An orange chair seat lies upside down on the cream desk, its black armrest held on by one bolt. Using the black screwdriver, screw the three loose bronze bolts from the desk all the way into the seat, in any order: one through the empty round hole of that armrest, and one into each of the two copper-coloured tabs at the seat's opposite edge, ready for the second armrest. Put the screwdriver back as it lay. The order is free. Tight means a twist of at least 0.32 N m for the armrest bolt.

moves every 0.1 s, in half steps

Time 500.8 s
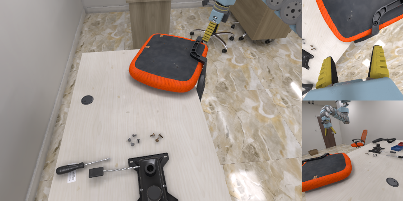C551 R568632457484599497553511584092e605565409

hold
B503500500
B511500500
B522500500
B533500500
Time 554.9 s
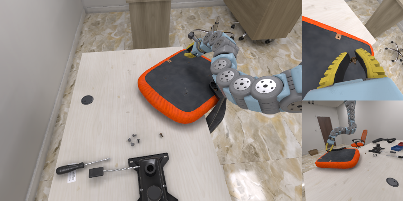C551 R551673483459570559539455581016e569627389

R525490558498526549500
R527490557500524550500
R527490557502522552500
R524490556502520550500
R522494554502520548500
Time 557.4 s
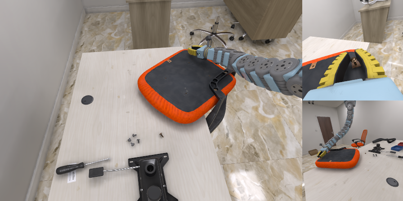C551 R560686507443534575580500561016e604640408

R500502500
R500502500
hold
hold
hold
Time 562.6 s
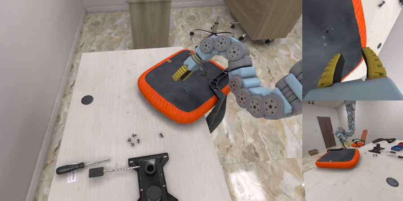C551 R531674426442581489439448440051e592641386

R486498469524450495500e544490533
R484498468522452497500e540482536
R484500468522452499500e534476536
R486502465522450497500e526468535
R486500465520450498500e518462536
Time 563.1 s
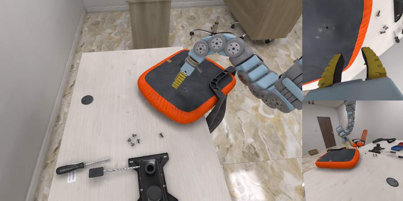C551 R528674418451585483471465411051e602635395

R484500466520450500500e512456533
R484500466520450500500e501458526
R484500466520448500500e483472514
R484500466520448500500
R484502466518450500500e472484505
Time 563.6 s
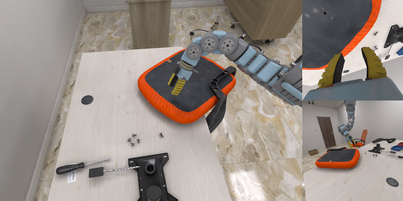C551 R523674408463590478523486404051e600627401

R484504466518450500500e475476509
R484506468518448500500e468480506
R482506464518448500500
R482508464518448500500
R484510464516448498500
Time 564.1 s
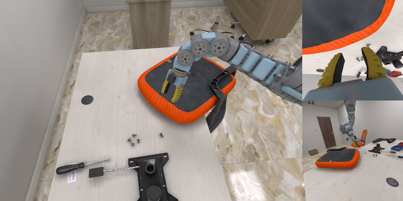C551 R518677398474594478567501426051e591623401

R486512463516448498500e465482496
R484512464516448500500e468474498
R486512463516448498500
R484510462516448498500
R484510462514448498500
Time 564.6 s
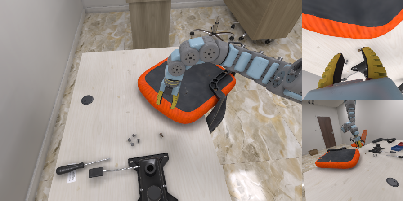C551 R513680387486597482595508469051e581619398

R486512463514448498500
R486510463514448498500
R487508461514448498500
R486508461514448496500
R486508461514446496500
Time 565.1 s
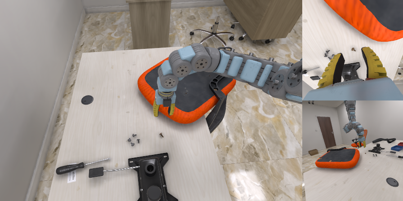C551 R510683377495599490598507521051e570619392

R485508459514446496500
R490512463514450496500
R488516463512452497500
R491536473508464499500
R494562487504482500500
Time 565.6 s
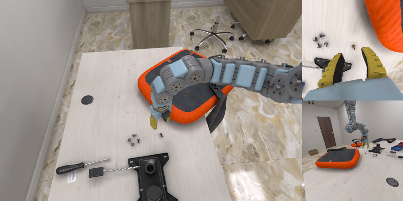C551 R507690368500600499580500560051e562621384

R500570498502494500500
R498558500
R502536502
R502512502
hold
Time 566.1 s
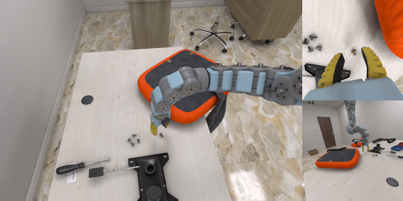C551 R507701368500600500579500561051e561627380

hold
R502518502500500500476
R502534502500498500500
R502538500
R502534500
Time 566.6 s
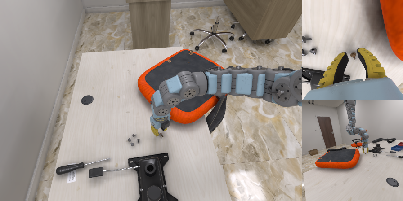C551 R507707368500600500579500562028e562631378

R500526502
R498518500
R498512500
R500510500
hold
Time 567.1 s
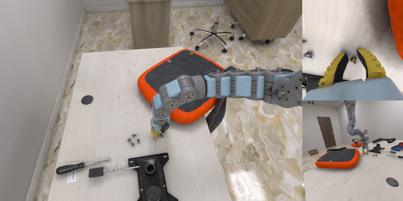C551 R507712368500600500579500561028e561633377

hold
hold
R500500502
R500502502
R500504502
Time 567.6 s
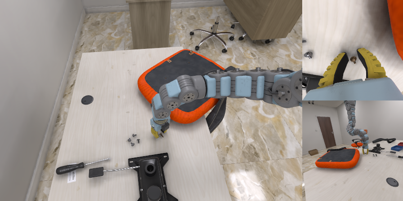C551 R507712368500600500579500561028e561633377

hold
R500504502
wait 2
R500504502500500500490
R500504502500500500490
R500504502500500500490
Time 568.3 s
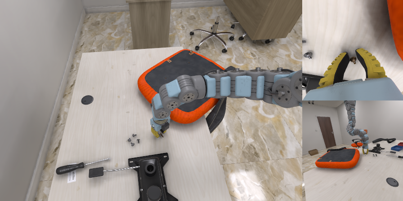C551 R507712368500600500579500561017e561633377

hold
R500502500500500500495
hold
hold
hold
R500496500
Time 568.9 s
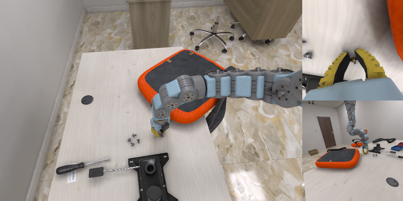C551 R507712368500600500579500562016e561633377

R500486500
R500470500
R498458500500500500500
R498454500
R500458500
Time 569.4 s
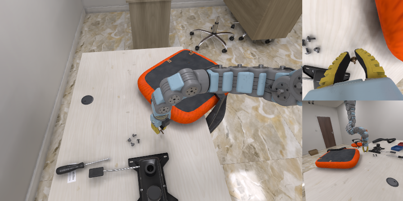C551 R507702368499600501579500561016e562629379

R500476500e497482508
R500492498e496490504
hold
hold
R498466500
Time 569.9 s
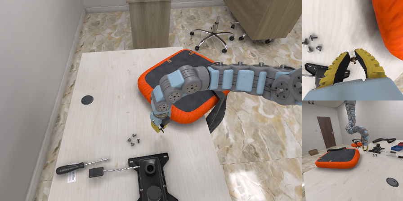C551 R507699368500600500579500561016e562627381

R500434502500504502500
R502436514499518506500
R504454522497532510500
R506472532496544515500
R506482534496550517500
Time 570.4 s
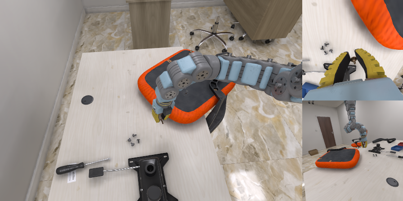C551 R507685373489599501592509538016e568621386

R506486536496554519500
R504486534496554521500
R504486534496552521500
R504488536494552521500
R504488538494554519500
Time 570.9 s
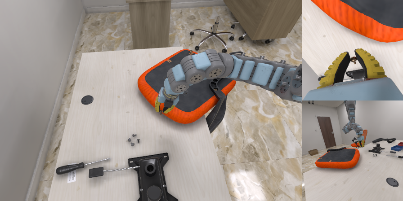C551 R509681383473596507595527488016e581622389

R504488536494554519500
R504490536494552519500
R506494538492552519500
R504494536490552519500
R506494536490552519500
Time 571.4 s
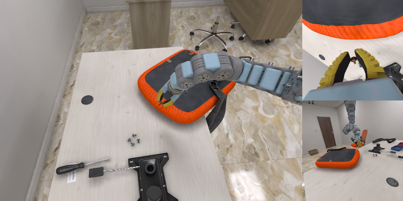C551 R510678393463591516571539442016e590627387

R506496536490550517500
R506500536490550517500
R504500538488552517500
R506500538488552517500
R504498538488550517500
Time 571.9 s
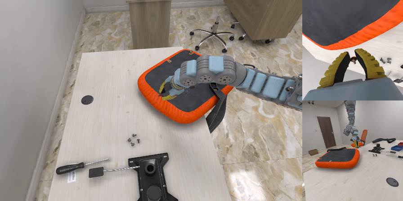C551 R511678403458587525532539414016e594634382

R504498536486550518500
R506498538486550518500
R506500538484550518500
R506500536484550518500
R506500538484550516500
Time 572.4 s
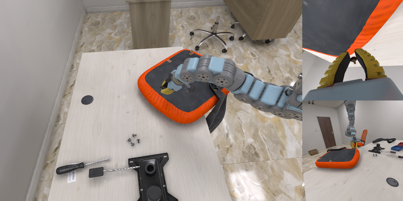C551 R513678414458585533476524406016e593640376

R506500538482550516500
R504498538482550518500
R506500538482548518500
R508502537482548518500
R506500538482548518500
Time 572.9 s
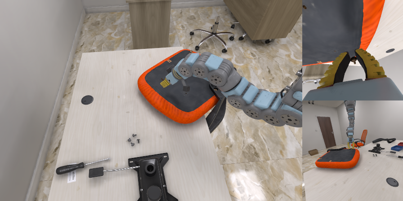C551 R515678424459584536436502423016e587643372

R506498536482548518500
R506498538482548518500
R506496538482548520500
R507494540482550520500
R507496540482550520500
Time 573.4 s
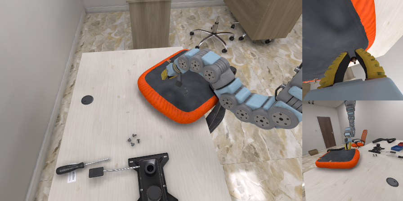C551 R516677435462583540409474467016e578643370

R504496538482548520500
R508498535482546522500
R508498537482546522500
R508496537482546522500
R507492540483546526500
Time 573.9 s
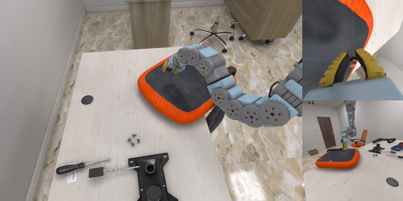C551 R518676446462583542413452515016e570641371

R507494540483546528500
R507494540483544528500
R504494538483542530500
R506496538481542530500
R506494538482540532500
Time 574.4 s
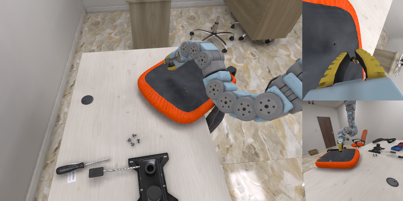C551 R520675457457579544445438556016e565637375

R507492540484540534500
R506496536484538536500
R506496534482536538500
R508494537482536538500
R507494540480534540500
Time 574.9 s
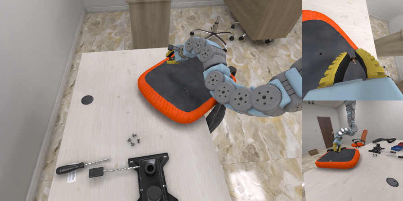C551 R521673468448570549493439579016e563634379

R504494536481530542500
R506492536483530542500
R508494537481528544500
R506494536481526546500
R509492539483524546500
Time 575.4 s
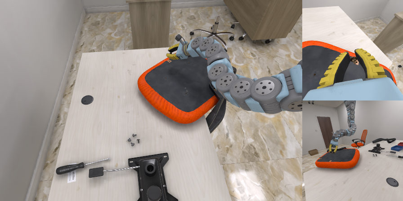C551 R523672478437556553534458584016e567633386

R504494536481524546500
R508492537481524546500
R508498533483522544500
R507504529486520540500
R502524518491512525500
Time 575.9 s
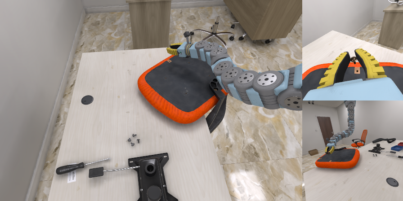C551 R524671489429535561564495577016e574635393

R501546506495504513500
R504552502
R504550498
R500530496500500498500
R502512498
